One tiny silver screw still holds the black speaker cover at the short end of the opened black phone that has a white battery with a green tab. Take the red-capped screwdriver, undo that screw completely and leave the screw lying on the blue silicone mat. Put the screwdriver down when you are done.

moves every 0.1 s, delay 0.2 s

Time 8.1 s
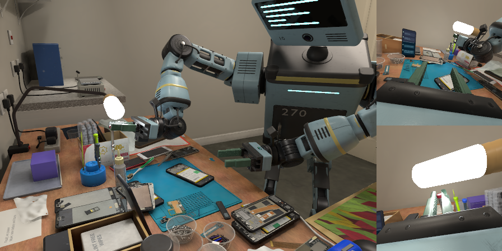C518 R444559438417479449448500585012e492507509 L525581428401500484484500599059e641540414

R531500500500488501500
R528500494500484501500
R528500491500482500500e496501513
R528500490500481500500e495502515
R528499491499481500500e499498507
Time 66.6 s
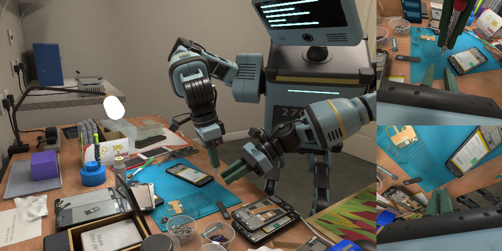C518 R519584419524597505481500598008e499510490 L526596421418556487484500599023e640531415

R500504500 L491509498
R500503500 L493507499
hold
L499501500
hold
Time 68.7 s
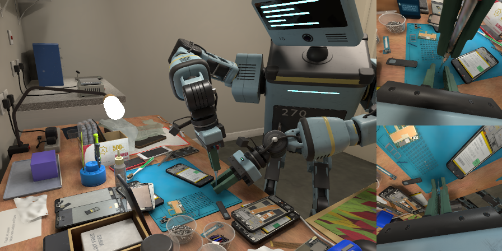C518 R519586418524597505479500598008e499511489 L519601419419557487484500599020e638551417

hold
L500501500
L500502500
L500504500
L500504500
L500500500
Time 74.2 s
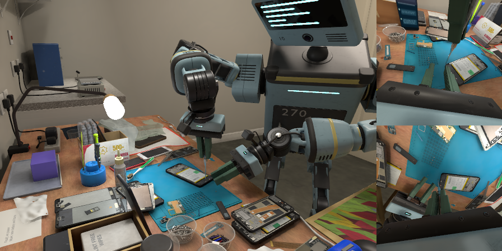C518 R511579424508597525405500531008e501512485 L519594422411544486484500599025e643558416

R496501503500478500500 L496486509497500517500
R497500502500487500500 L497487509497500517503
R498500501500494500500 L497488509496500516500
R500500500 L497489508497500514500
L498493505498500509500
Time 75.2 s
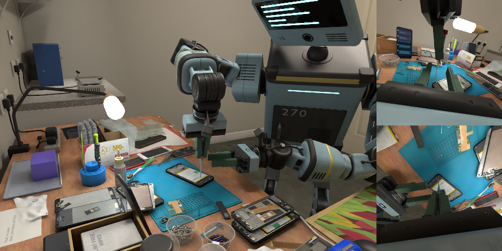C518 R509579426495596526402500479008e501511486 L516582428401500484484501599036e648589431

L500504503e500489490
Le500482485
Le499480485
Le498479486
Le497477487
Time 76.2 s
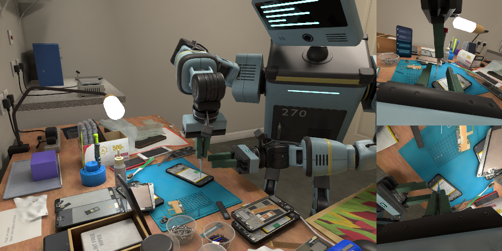C518 R509579426495596526402500479008e501511486 L516583428401500484484500599036e646572420

L500499500e488466495
Le488469497
hold
hold
L500500500501499500500
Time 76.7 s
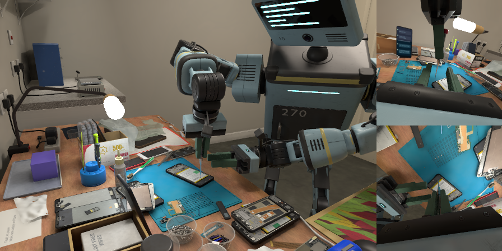C518 R509579426495596526402500479008e501512486 L516583428401500485485501599036e640555417

hold
L500500500500500500500
L497500499500500500495
L490500495500500500500
L484500494500500500496
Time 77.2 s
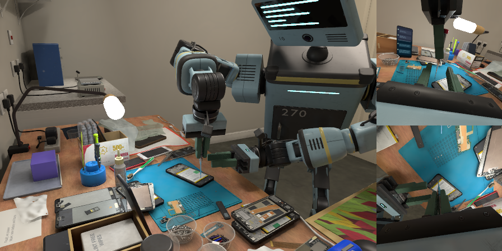C518 R509579426495596526402500479008e501512486 L516583428401500484484500599036e640554417

L483500495e487500509
L483500495500500500497
L484500496
L487501498
L493500499
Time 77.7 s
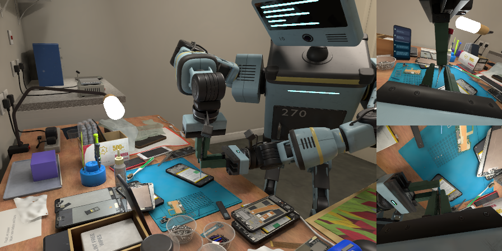C518 R509579426495596526402500479008e501512486 L508583426401500484484500599024e634555421

hold
hold
L501500500500500500476
hold
hold
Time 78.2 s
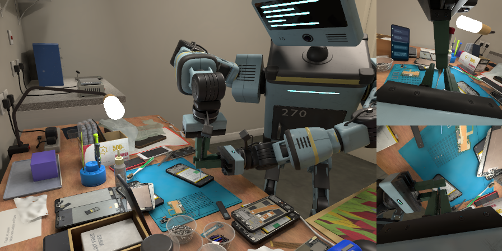C518 R509579426495596526402500479008e501512486 L505583425401500484484500599023e631556423

hold
L500500499
hold
hold
R500500501500500500518
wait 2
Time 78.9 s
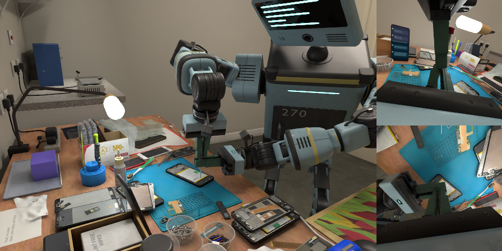C518 R509579426495597525402500479008e501512486 L505583426401500484484500599008e631556423

hold
R500498499498500499508
R500495498491500497500
R500492498484500496503
R501489498481500496500
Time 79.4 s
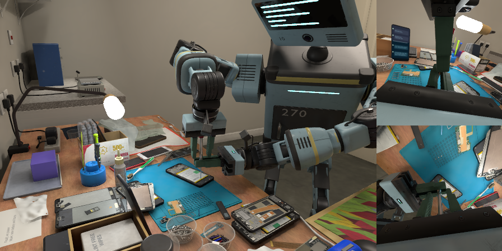C518 R509579425496597523402501479034e500512487 L505583425401500484484500599008e632556423

R501489496481500496500
R501489496482500495500
R500489497481501495505
R500489497481501495500
R500488497481500495500
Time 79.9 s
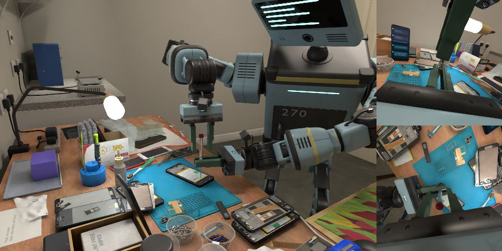C518 R509573424503599488402500479042e492511503 L505583425401500484484500599008e632556423

R500489498482500495500
R500491500482499495500
R499493502481499495500
R498494504482499495503
R498495504482499495500
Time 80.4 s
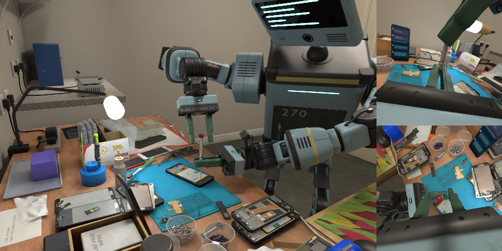C518 R509568423511588453402501478042e486517521 L505583425401500484484500599008e632556423

R498495504481498495500
R498495505482498495500
R498494505482498495500
R499494505481499495500
R499495505481499495497
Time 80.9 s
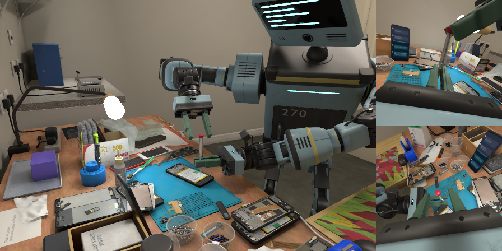C518 R509565425519565427403501475045e484528539 L505583425401500484484500599008e632556423

R499496504482499494500
R499498502484499494496
R500500501487499496500
R500500500490500497500
R501500500491499497500
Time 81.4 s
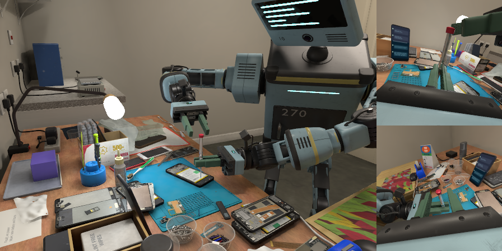C518 R508563427525536410404501473039e485537552 L505583425401500484484500599008e632556423

R500500500492500497500
R498501500495501499500
hold
hold
hold
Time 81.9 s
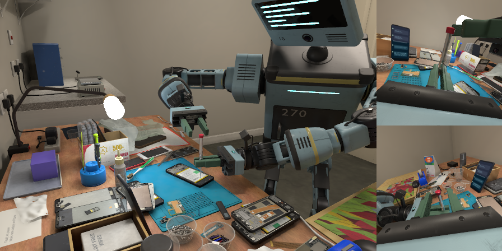C518 R508563427526522406404500474039e486539554 L505583425401500484484500599008e632556423

R500500501
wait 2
R500500500
Re501500500
R499500500e501501500
Re501501500
Re501501500
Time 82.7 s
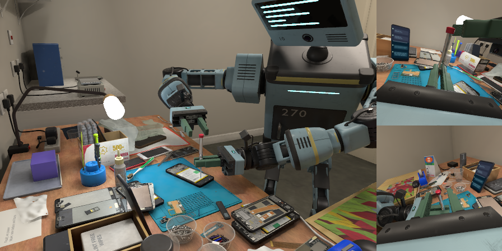C518 R508563427526522406404500473039e486539555 L505583425401500484484500599008e632556423

R499499500e501500500
R499500501498500500497e503522504 Le500500501
R498500502491501497500
R500502502483500495497e519590509
R505504499477498492500e531619503
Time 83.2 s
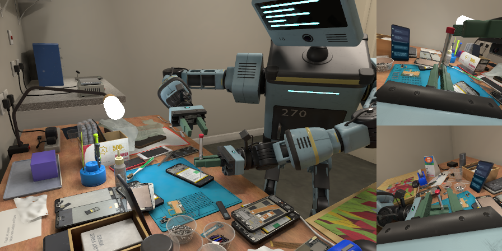C518 R507563428526522406404500474036e486540555 L505583425401500484484500599008e632556423

R512503496472496491497e545634492
R517501493471495491500e558633479
R515499494474496492500e559606473
Re540559481
R501499500495500499500
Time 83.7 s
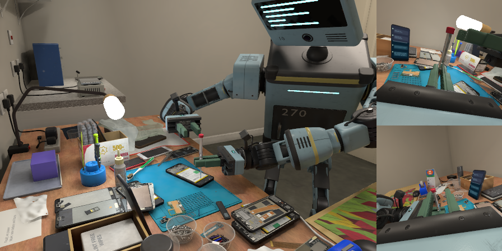C518 R506564430526494404403500474030e499580558 L505583425401500484484500599008e632556423

hold
hold
hold
hold
R499500501
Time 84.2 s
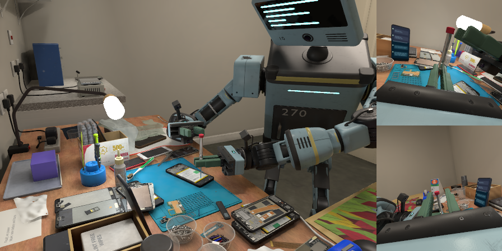C518 R508563428527479406404500472030e510595553 L505583425401500484484500599008e632556423

hold
hold
hold
Re494493504
Re488485507
R501500500e487483507
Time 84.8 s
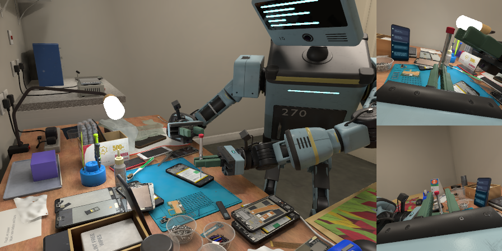C518 R508563429527479406404500472030e510595553 L505583425401500484484500599008e632556423

Re488484505
Re489485504
Re491487503
Re492487503 L500500500
Re492488502
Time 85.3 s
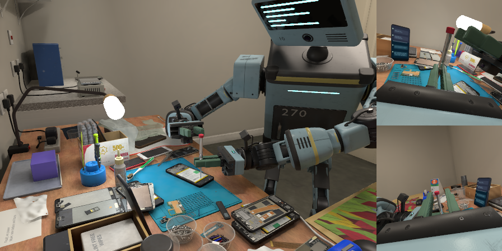C518 R508563429527479406404500473030e504587556 L505583425401500484484500599008e632557423

R500500499e492488502
Re493489501
hold
hold
R504500498
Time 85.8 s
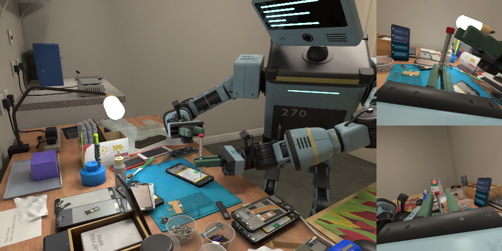C518 R508563429527479406404500473030e499580557 L505583425401500484484500599008e632556423

R508500494500500500494
R508499491
R505498490
R503499491
R502499494
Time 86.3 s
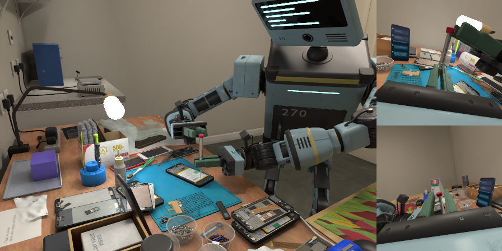C518 R510563426527479406404500473024e499581555 L505583425401500484484500599008e632557423

R501499497
hold
hold
R500500500500500499476
hold
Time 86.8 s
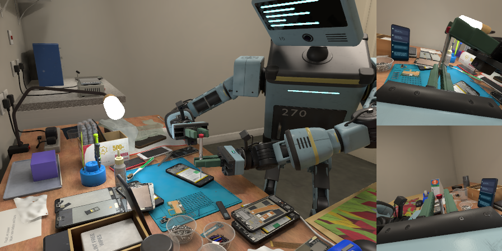C518 R511563423527480406404500473024e498581552 L505583425401500484484500599008e632557423

R500500500500500500500
hold
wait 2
L500500500500500500518
hold
hold
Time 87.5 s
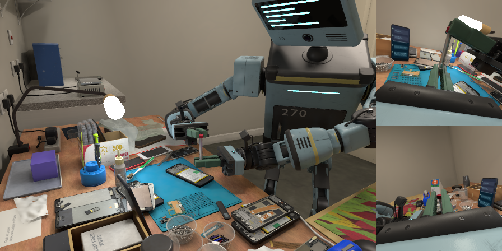C518 R511563423527479406404501473012e498581552 L505583425401500484484500599008e632557423

hold
R496496499 L508500501500500500511
R490490498 L521499504
R485487499500503500500 L531495506499500500507
R484488502500508500500 L532490506e524483481
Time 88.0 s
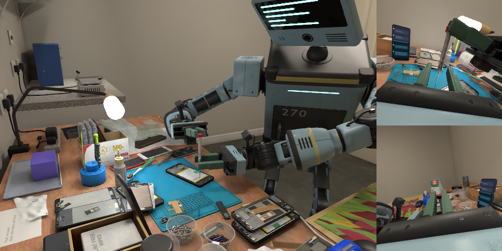C518 R510561423527479406404501473012e498581552 L508583426401500484484500599037e633556422

R485491504500512500500 L532486506500500500506
R485493506500515500500 L531483506
R485493508500517500500 L531482506500500500505
R485493509500517500500 L530481506
R485493508500517500500 L529481506500500500505
